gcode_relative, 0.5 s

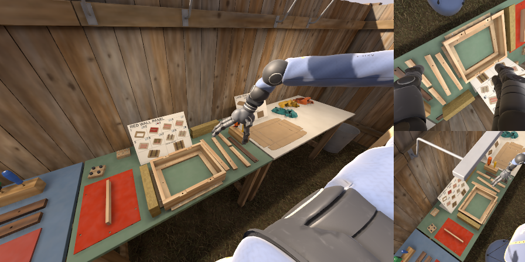R 532 -465 318, 17 30 -94, 47 82 34, 152, tips 0 -92 177, 15 90 178, -15 90 178. Base. Camera 130 -50 772, 71 -37 -60, -47 -88 0

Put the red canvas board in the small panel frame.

G91 G1 X-3.6 Y22.0 Z-12.2 A6.5 B-0.3 C-2.6 S152.3
